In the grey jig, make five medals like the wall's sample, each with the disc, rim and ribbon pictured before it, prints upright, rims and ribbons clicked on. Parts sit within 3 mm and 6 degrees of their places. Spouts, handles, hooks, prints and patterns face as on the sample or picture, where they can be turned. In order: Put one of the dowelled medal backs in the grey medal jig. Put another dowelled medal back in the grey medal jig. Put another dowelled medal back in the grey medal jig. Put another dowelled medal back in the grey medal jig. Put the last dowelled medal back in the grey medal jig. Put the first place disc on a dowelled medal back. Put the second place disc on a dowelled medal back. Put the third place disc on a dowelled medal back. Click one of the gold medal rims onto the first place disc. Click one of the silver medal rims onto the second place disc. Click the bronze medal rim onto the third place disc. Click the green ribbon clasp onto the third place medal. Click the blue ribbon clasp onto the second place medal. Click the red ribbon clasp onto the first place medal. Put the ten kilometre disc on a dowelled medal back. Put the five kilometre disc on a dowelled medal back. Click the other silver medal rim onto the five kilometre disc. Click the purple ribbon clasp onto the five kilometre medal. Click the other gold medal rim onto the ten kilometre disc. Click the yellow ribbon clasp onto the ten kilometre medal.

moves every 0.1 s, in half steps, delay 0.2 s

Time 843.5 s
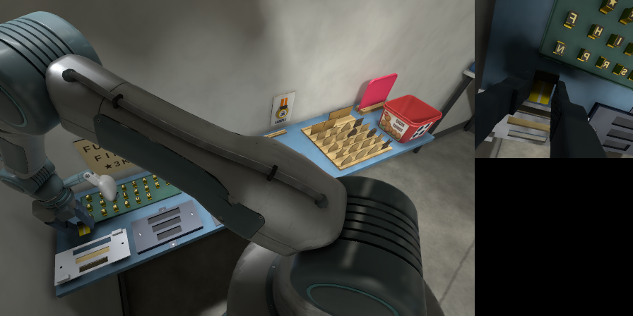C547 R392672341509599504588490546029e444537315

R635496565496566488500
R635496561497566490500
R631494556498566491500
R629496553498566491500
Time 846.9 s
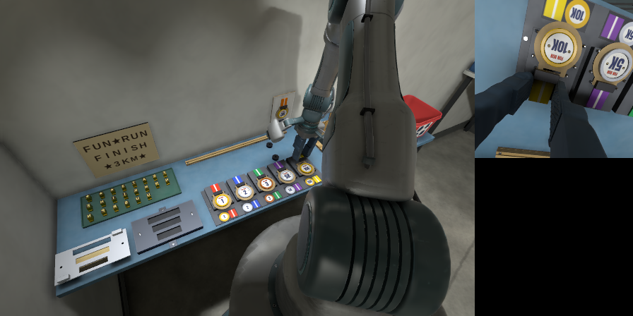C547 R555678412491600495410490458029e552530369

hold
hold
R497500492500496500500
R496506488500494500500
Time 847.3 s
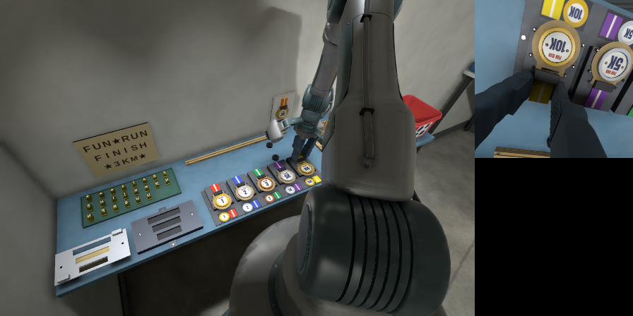C547 R554678412491600495410490458029e551530369

R494508489
R498506494
R499508498
R502508499
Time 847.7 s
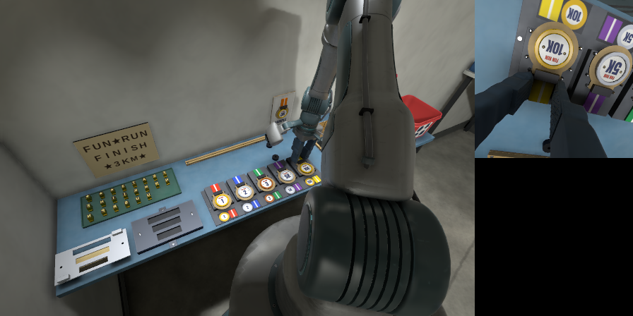C547 R553680411491600495411490456029e551531370

R499502498
R497498500
R497496500
hold
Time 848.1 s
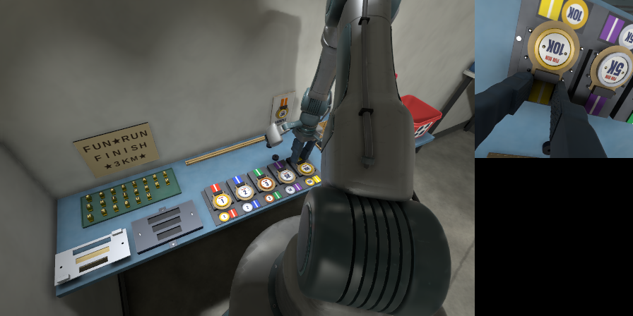C547 R553680411492599495411490456029e551532370

R500498497500502500500
hold
hold
hold
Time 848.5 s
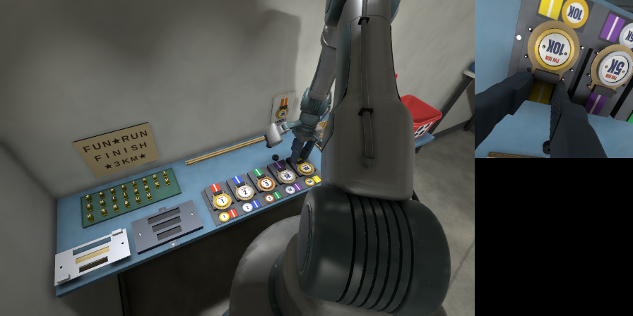C547 R553680411492600495411490456029e551532370

R498496497503500500511
hold
R498498497500500500500
R499498498
hold
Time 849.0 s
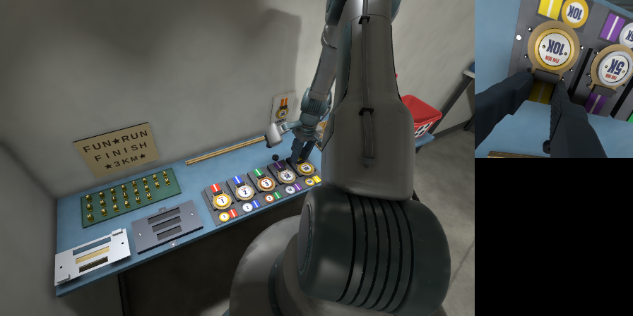C547 R553680411491600496411491456031e551532370

hold
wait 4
R500494497
R498486497
R497470490
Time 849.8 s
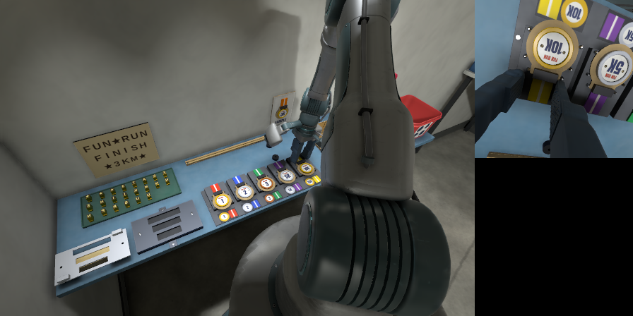C547 R553680411491600495411490456040e551532370

R496450478
R497420460498500501500
R494388439
R494374424497500500500
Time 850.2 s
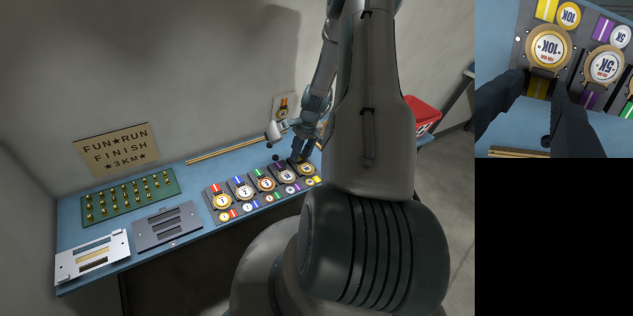C547 R553675409492600495411490456040e550527368

R493380415
R495402421
R496422430500500500500
R498446448
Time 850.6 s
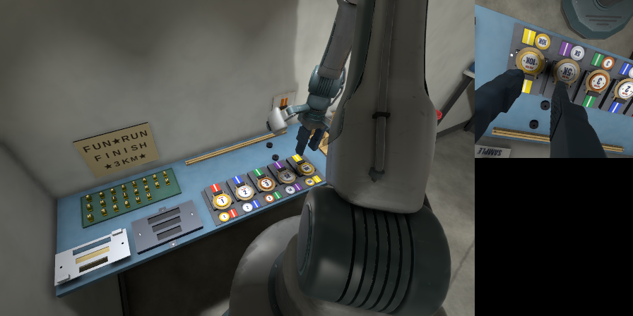C547 R551650394492600495411490456040e548501350

R498470468
R498490484498500501500
hold
hold
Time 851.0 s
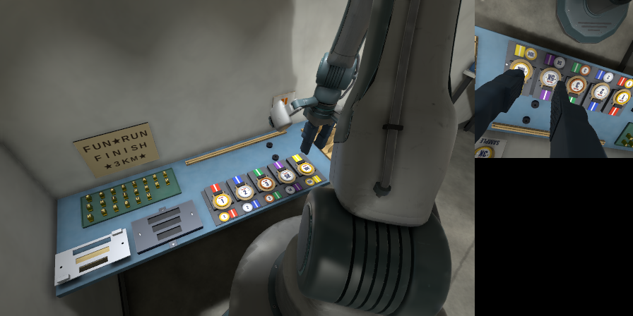C547 R551641385492600496410491456040e547494343

R500496497
hold
hold
hold
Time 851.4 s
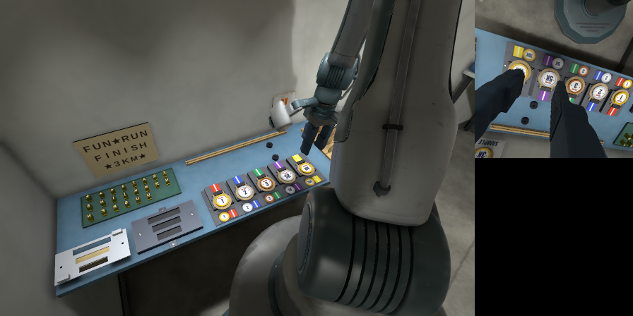C547 R551641385491599495411490456040e547494342

hold
hold
hold
hold
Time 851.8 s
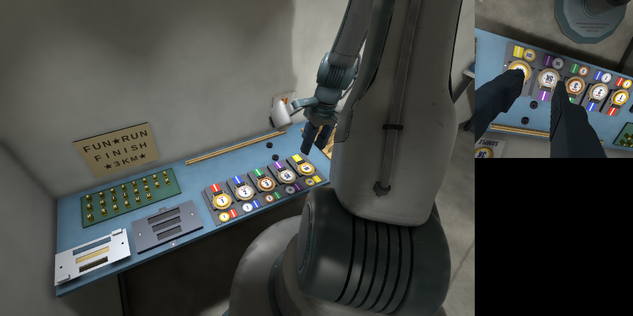C547 R551641385491599495411490456040e547494342

hold
hold
hold
hold
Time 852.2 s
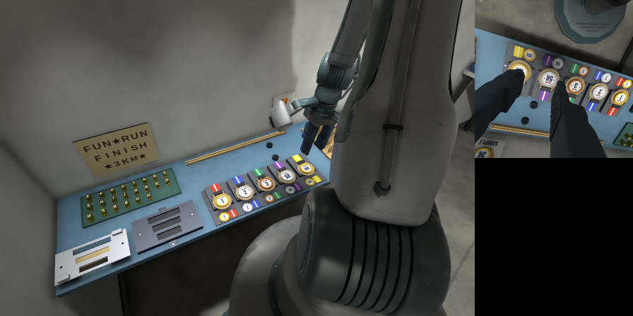C547 R551641385491599495411490456040e547494342

done
